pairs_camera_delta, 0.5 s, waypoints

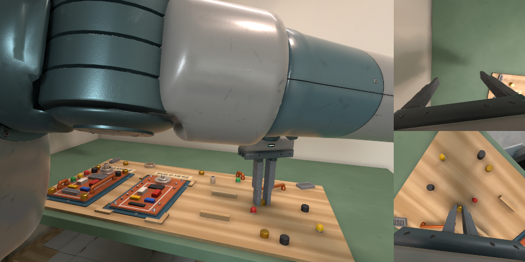R 169 178 671, -2 98 20, -97 3 -25, 17. L -479 -5 1033, -3 98 20, 100 4 -5, 128. Base. Camera 328, 3 -98 -20

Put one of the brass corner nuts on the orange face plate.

R: position x=-17 y=-47 z=-12 rotation rx=+0.1 ry=-6.6 rz=-1.2 grip=-17 | L: position x=+0 y=+0 z=+0 rotation rx=+0.0 ry=+0.0 rz=-0.1
